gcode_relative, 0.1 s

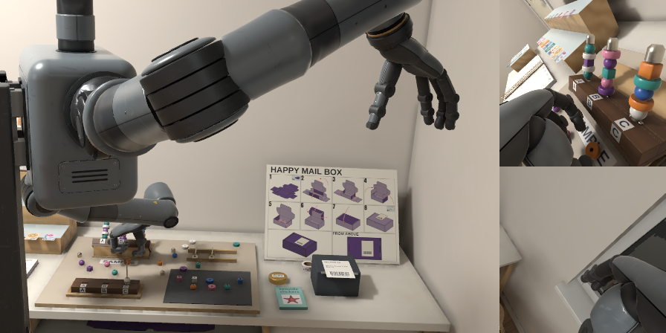R 498 -346 607, 0 0 -100, 100 0 0, 96, tips 17 -13 122, 29 106 123, 6 107 125, -18 107 121. L 238 485 37, 1 0 -100, 85 -52 1, 18, tips 17 -23 107, 26 -70 109, 6 -44 75, -13 -40 67. Base. Camera -92 -1062 782, 40 87 -28, 91 -40 5

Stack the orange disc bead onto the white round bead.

T2 G91 G1 X0.5 Y0.4 Z-0.8 A0.0 B0.0 C0.0 S17.9
